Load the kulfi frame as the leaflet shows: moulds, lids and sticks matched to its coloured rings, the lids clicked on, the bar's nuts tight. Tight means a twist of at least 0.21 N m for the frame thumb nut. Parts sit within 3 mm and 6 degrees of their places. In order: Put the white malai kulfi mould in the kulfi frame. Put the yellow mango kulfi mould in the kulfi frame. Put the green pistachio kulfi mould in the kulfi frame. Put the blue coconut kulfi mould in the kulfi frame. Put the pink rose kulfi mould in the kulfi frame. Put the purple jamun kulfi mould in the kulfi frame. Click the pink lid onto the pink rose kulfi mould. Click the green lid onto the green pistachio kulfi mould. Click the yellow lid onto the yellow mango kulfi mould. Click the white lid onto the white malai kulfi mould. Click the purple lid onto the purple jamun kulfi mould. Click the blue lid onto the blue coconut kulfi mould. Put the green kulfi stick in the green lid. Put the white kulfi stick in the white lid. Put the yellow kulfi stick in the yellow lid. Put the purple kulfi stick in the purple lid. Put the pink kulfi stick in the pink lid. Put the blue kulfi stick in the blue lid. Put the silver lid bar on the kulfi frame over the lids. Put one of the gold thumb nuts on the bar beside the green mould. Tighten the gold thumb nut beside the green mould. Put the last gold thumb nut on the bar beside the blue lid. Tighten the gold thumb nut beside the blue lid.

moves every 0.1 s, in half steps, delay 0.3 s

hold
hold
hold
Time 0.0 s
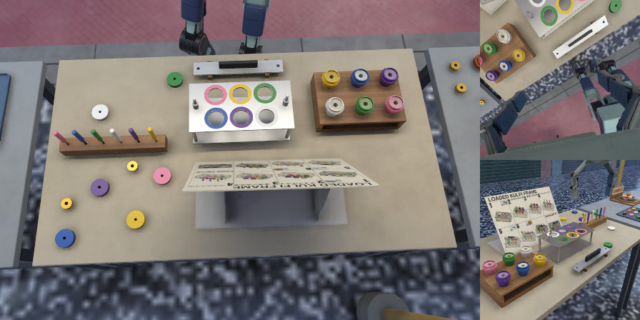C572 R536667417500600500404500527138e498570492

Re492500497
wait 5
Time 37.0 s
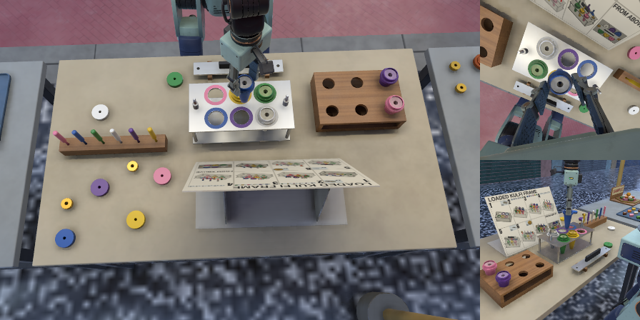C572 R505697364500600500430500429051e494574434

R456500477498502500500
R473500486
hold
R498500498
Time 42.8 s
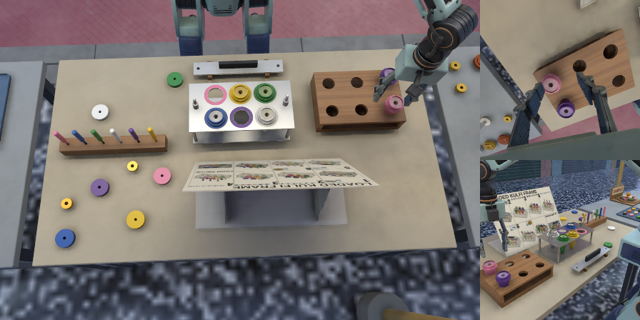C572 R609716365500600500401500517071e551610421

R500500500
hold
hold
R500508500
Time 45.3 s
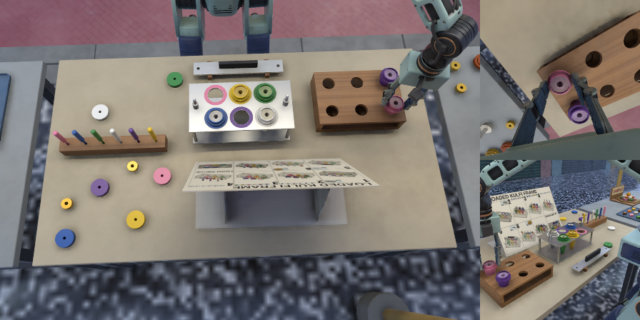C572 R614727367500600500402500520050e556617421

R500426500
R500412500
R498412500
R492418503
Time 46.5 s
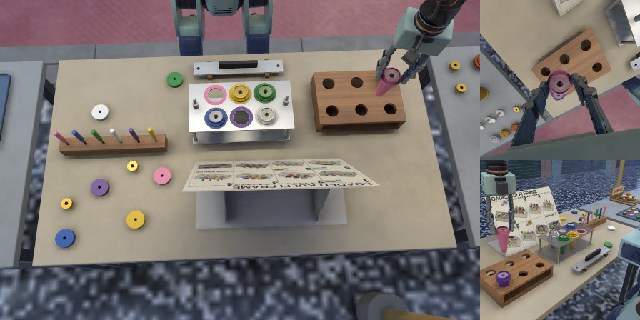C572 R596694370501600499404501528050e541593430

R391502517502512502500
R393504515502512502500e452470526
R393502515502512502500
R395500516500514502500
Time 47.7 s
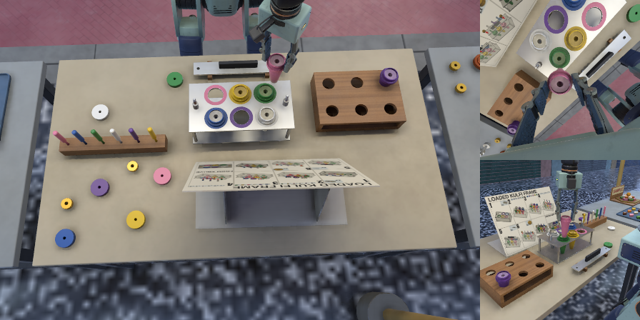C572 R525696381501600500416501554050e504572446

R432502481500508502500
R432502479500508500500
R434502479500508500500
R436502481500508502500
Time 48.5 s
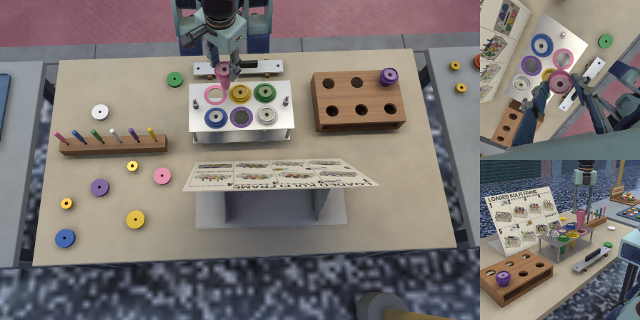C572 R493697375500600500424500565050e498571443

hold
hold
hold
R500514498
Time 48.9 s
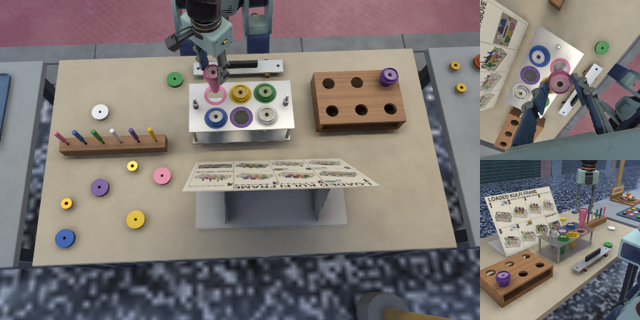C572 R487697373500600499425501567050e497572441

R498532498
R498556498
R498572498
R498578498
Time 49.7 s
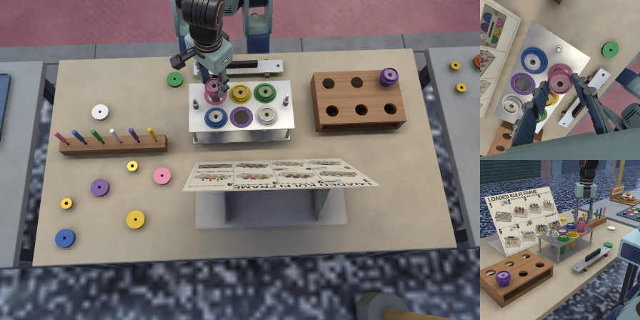C572 R487715372500600500425500566050e501577429

R500514500
R500506500
hold
hold
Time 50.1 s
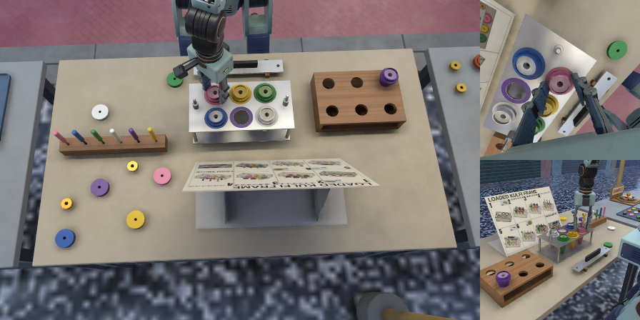C572 R487724373500600500425500566050e502581421

R500502500500500500514
R500502500500500500512
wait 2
R500500500
hold
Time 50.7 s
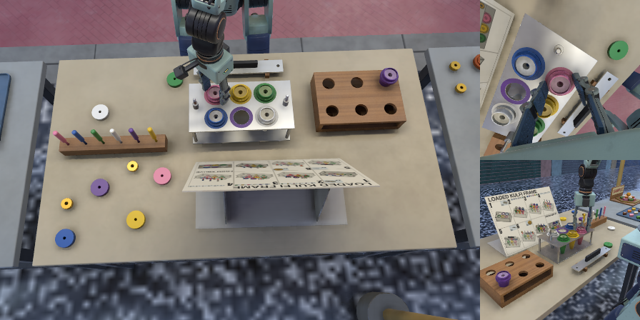C572 R487724373500600500425500566059e502581421

hold
R500486500
R500470500
R504450502e507480540
R514438503500498500508
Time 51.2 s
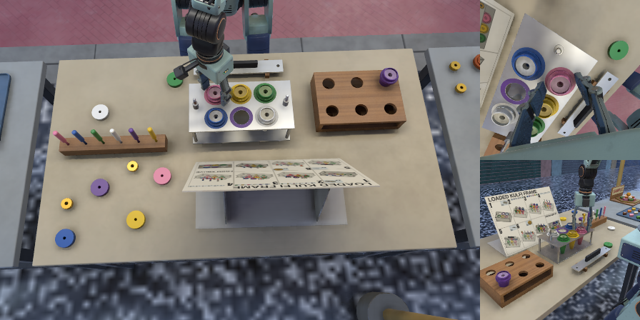C572 R487723372500600500425500566063e502581421

R541450505500494500500
R565472509500490500500
R587492511502488502500
R597502514502486502500
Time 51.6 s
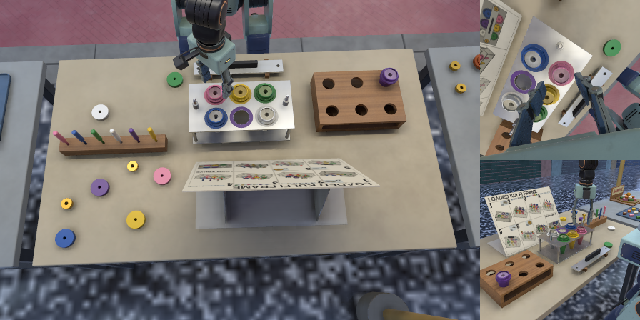C572 R489713373500600499425501566064e502577429

R601506514500484500500
R603506514500484498500
R601506514500486498500
R603506514500486498500
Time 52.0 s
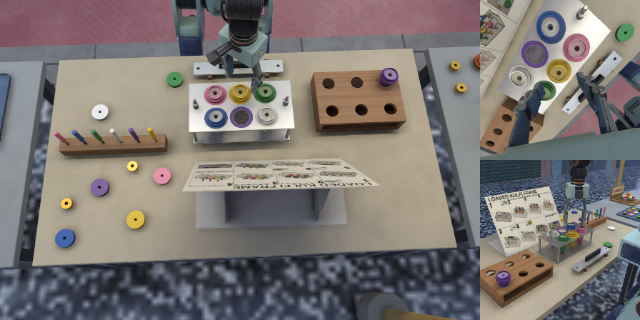C572 R509711375499600500418499558071e507576435

R604506516500484500500
R603506514500484500500
R603506514500484498500
R603506514500486498500
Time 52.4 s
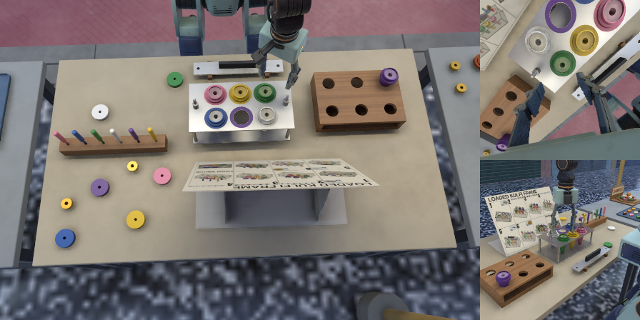C572 R531712378500600500412500548071e514577436

R601504514500486498500
R606506516500484498500
R601506514500484498500e550524504
R601506512500486498500
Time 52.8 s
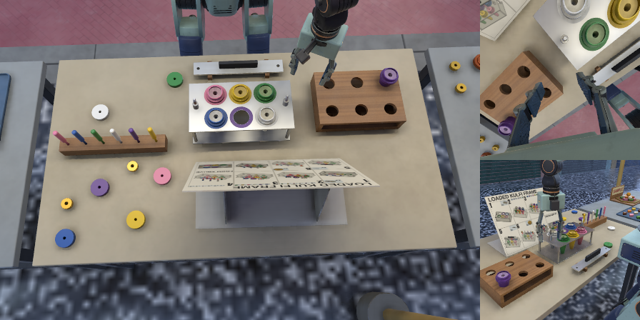C572 R554714381499600500407499538071e524580436

R601506514500486498500
R601506514500484498500
R601504512500484498500
R603506514500486498500
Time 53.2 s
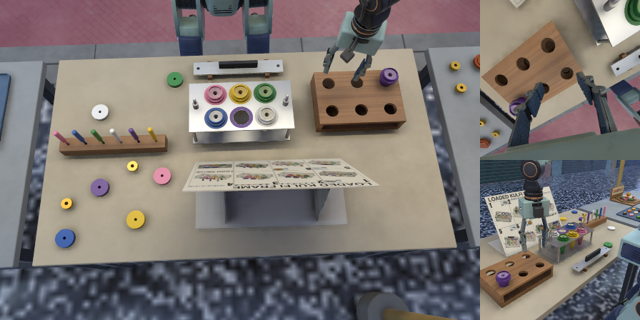C572 R580715385499600500403499525071e537587437

R599506512500486498500
R591504513500486500500
R569504511500490498500
R543504507500494498500
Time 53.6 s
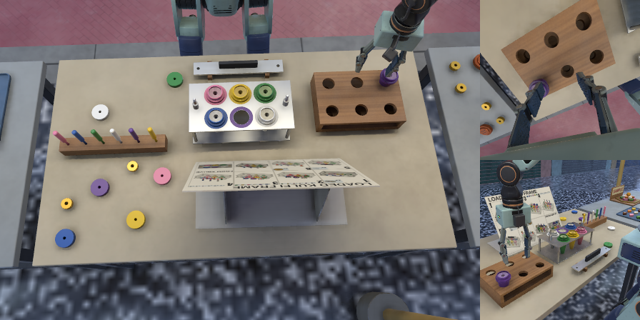C572 R600716388500600500401500516071e545594436

R518500501
R506500500
hold
hold
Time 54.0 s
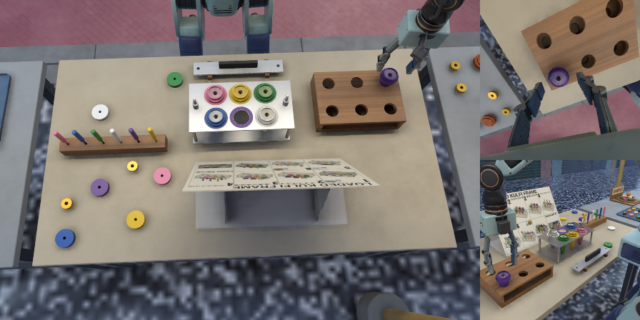C572 R613717389499600500400499509071e553601436

R500506500
R500514500
R500526502
R500534502
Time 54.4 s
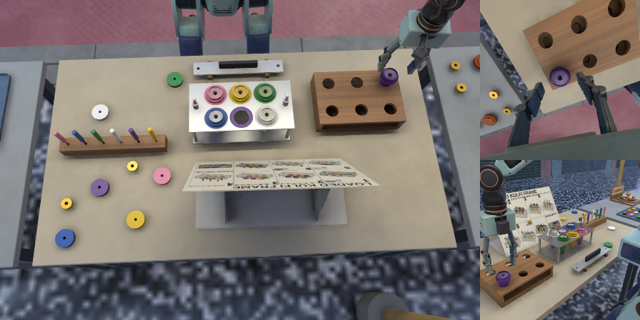C572 R613717389500600500400500509070e553602435

R500532500
R500526500
R500518500
R500510500
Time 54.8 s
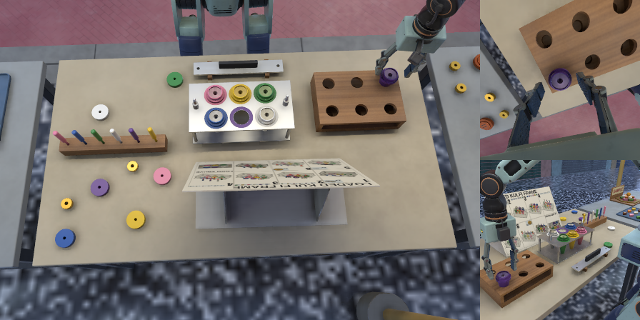C572 R613723390500600500400500509071e555604435

R500504500
R500502500
R500502500498500500472
R500500500
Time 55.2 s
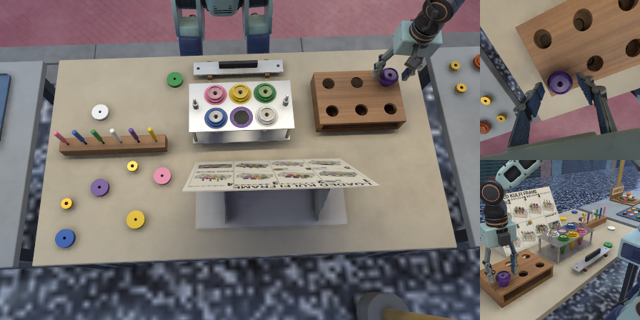C572 R613727390500600500400500509071e556606434

hold
hold
hold
hold
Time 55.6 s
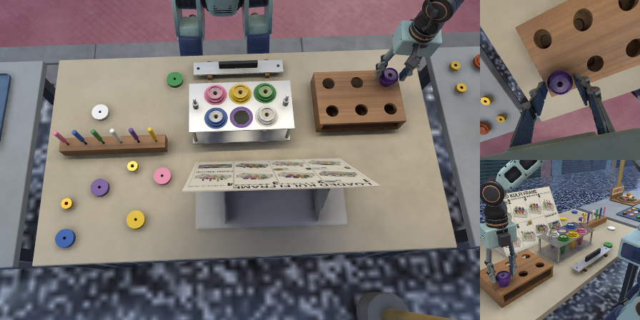C572 R613727390500600500400500509052e556606434

hold
hold
R500488500
R500472500
R500446500
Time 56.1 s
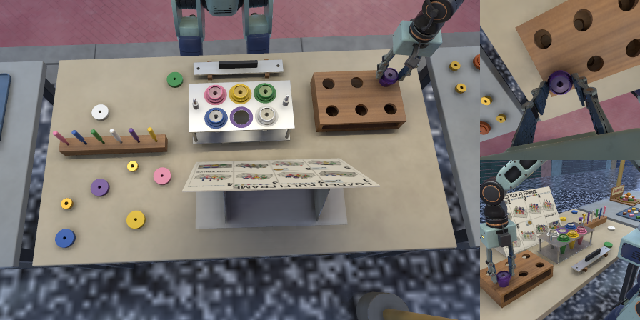C572 R613727390500600500400500509050e556606434

R500426500
R498414500
R498412500
R494416498
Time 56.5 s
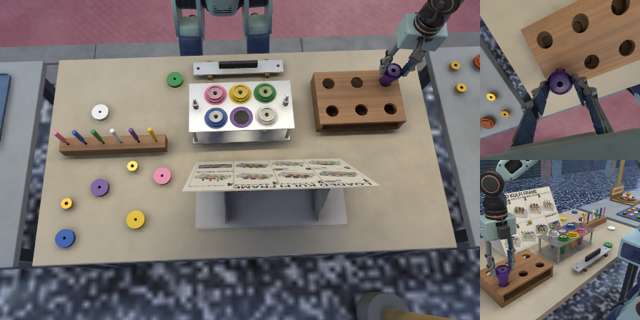C572 R613718390500600499400500509050e554603435

R482426497502502500500
R455450494502508500500
R427474488500512500500
R406490483500516500500
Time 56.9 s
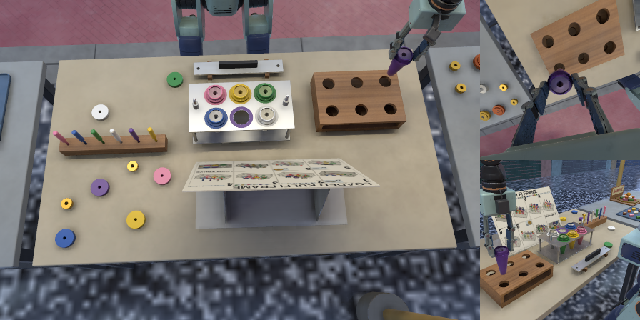C572 R611698389501600500400501509050e546593439

R396498482500518502500
R394502482500518502500
R392504482500518502500e455472510
R392502482502518502500e457476509
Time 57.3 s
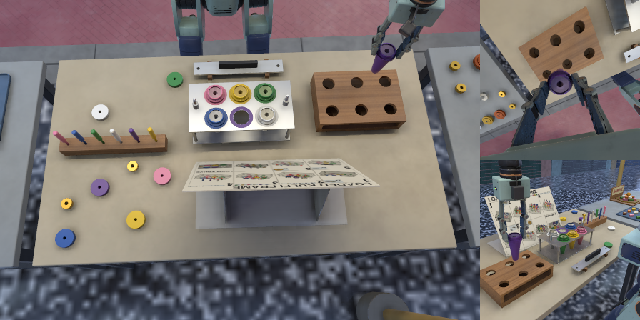C572 R592694386501600499402501521050e535584441

R394502482502518502500
R394504480500518502500
R392504480500518502500
R396502482500518500500
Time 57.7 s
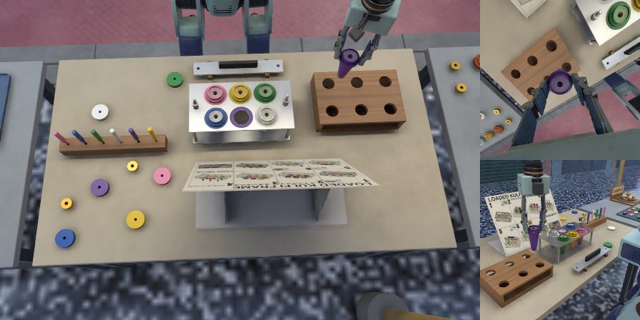C572 R572695383501600500405501532050e527579443

R394502482500518500500
R396502480500518502500
R402502478500516502500
R413502471500516502500
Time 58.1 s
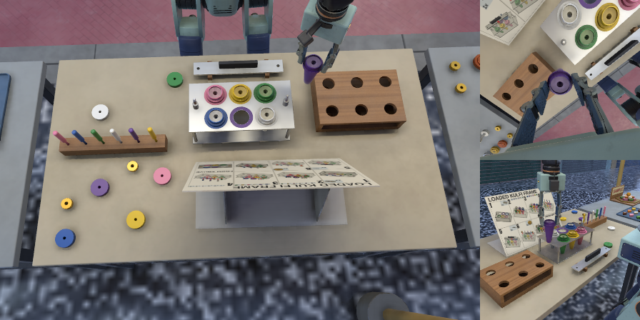C572 R548696379501600500411501545050e516575443

R427502464500514502500
R436502457500512502500
R444502456500512500500
R446502454500512500500
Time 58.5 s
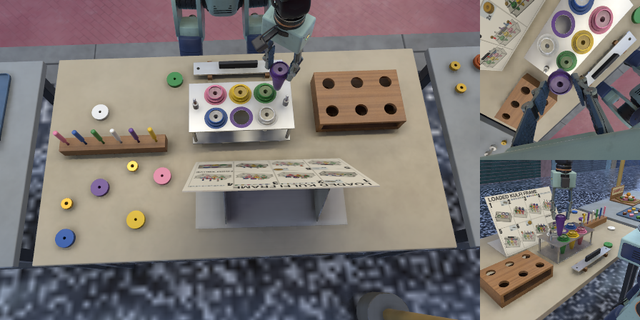C572 R526696372501600500418501557050e509574441

R446502454500512502500
R448502454498512502500
R451502460498512500500
R462500471498508500500
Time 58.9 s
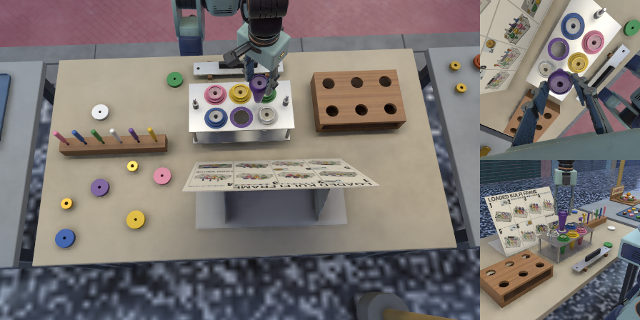C572 R515697363501600501423500563050e509575436

R476498482498504500500
R489500491
hold
hold
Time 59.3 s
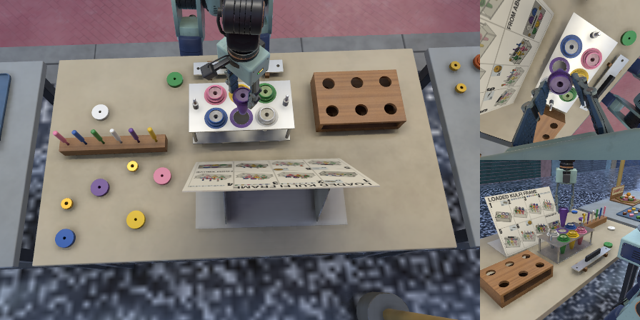C572 R505697355500600500427500569050e508578429

hold
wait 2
R502514500
R502532502502502500500
R502556502
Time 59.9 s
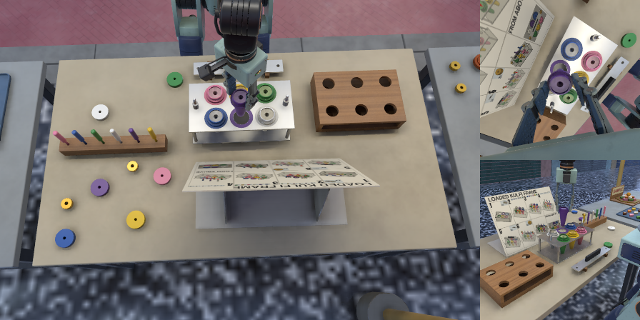C572 R504697355500600499427501569050e509578429

R504572500e521526462
R502578500e521530460
R500574502
R500558500
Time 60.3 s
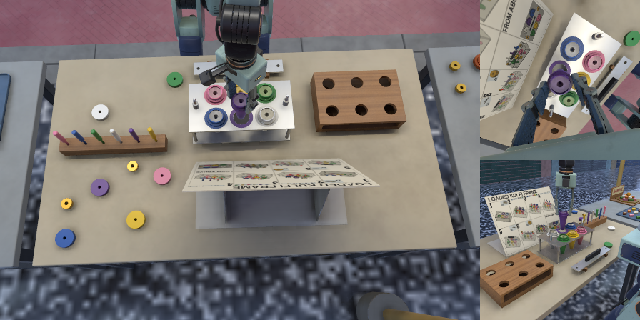C572 R505704355500600501428500569050e510581425

R500540500
R500524500
R500514502
R500506500
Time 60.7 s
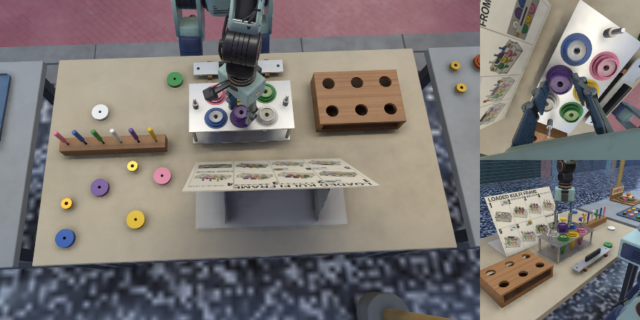C572 R505720355500600501428500569050e514587416

hold
hold
R500502500500500500515
R500502500500500500512
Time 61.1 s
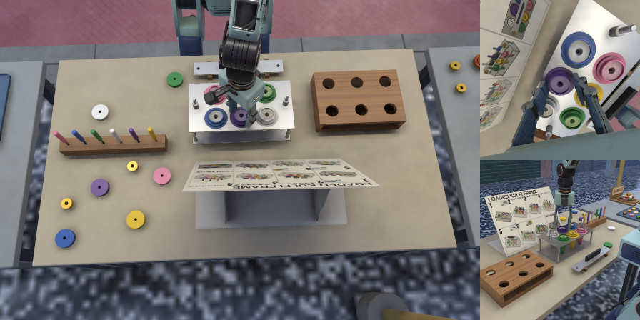C572 R505724355500600500428500569050e514589414

hold
hold
hold
hold
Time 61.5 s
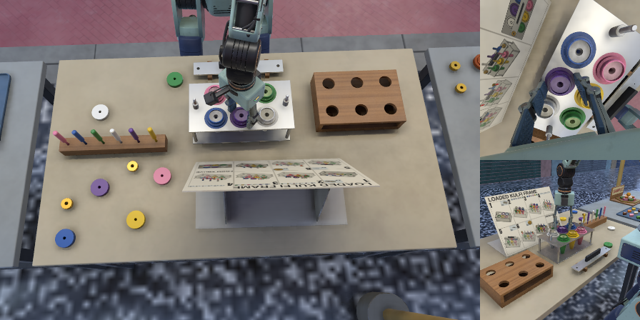C572 R505724355500600500428500569062e514589414

R500486500
R500470500
R496450498
R489442493500500500506
R468456478
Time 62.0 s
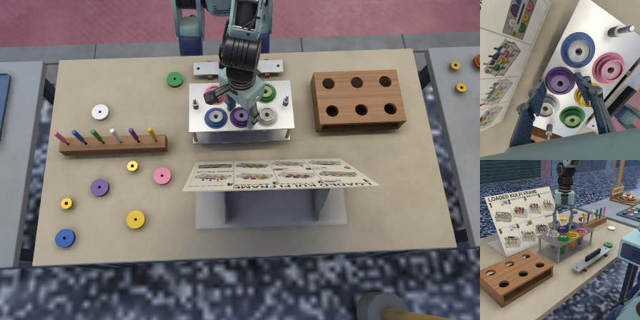C572 R505721355500600500428500569063e513587416

R447484464
R428510454
R420522448
R417526446
